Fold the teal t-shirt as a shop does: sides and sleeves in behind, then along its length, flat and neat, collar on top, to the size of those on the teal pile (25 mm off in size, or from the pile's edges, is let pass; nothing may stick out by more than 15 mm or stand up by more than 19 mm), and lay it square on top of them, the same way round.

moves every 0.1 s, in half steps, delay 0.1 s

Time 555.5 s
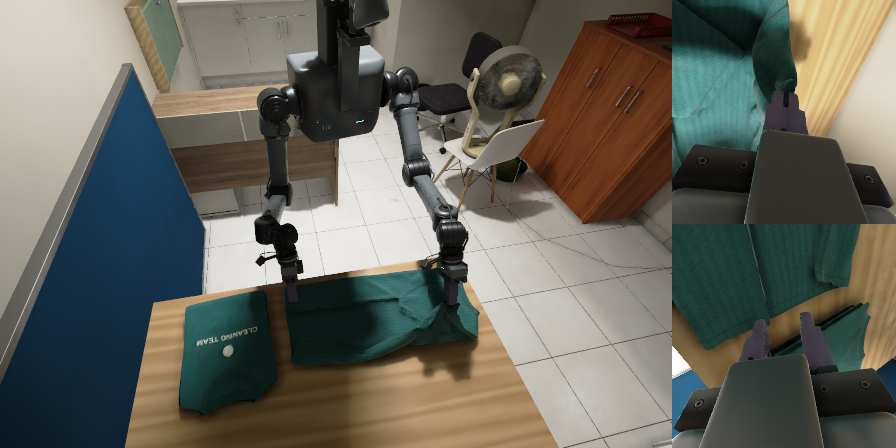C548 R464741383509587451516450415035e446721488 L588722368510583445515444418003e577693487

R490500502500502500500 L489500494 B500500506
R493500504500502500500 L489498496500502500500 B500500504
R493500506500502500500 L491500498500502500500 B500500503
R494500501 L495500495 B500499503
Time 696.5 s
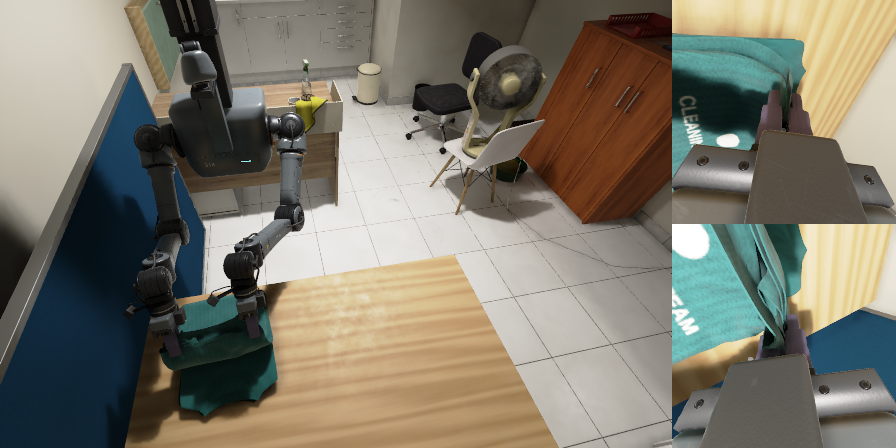C548 R389727333513585448520447418009e355722437 L442727346512585448520447417010e458718452

hold
hold
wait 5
R500504498502502502500 L502504498
R501508496 L503508493502500500500
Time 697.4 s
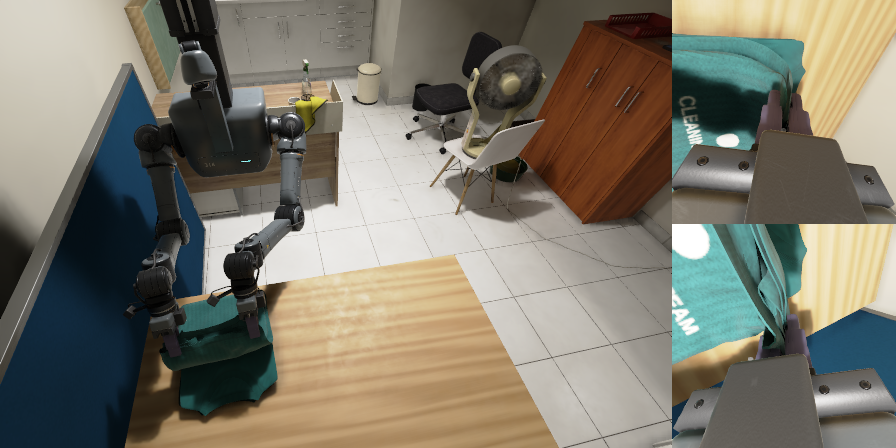C548 R389727333513585448520447418009e355722437 L442727346512585448520447418010e458718452

R504512491502500502500 L504512489504500501500
R505516487504500501500 L503516487504500501500
R505520483506500501500 L505524485504500501500
R504524481506500501500 L507526482504500501500
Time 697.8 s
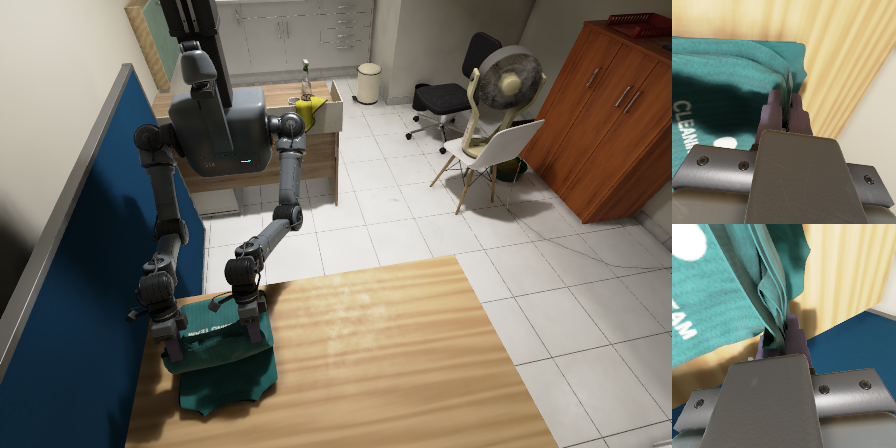C548 R390730331511586451520450416009e355720436 L442730343512586451520449416010e457717451

R504526481506500501500 L504524481506500501500
R506524480506500501500 L504524481506500501500
R506524480507500503500 L506524480507500503500
R506524480507500503500 L508524478507500503500
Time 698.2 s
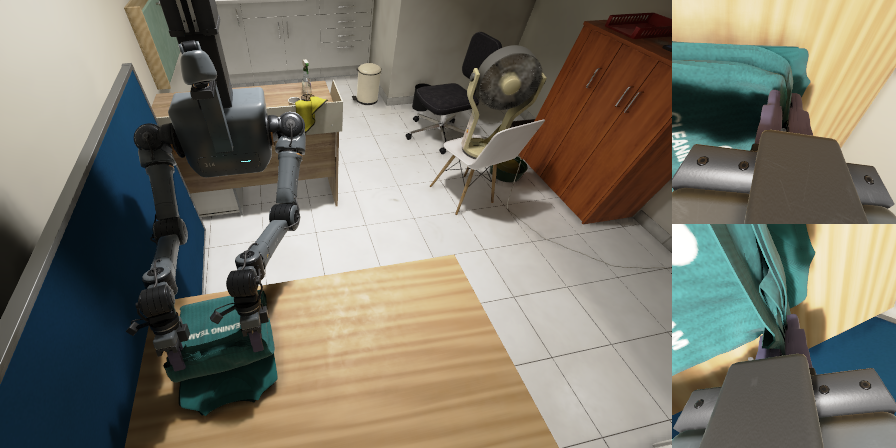C548 R391736326511589455520454414009e357715433 L444736339511589455520454414010e454713449

R506524480504500501500 L508524478506500501500
R506524480504500501500 L508522478504500501500
R506524480506500501500 L506524480504500501500
R506522478506500501500 L506524480506500501500
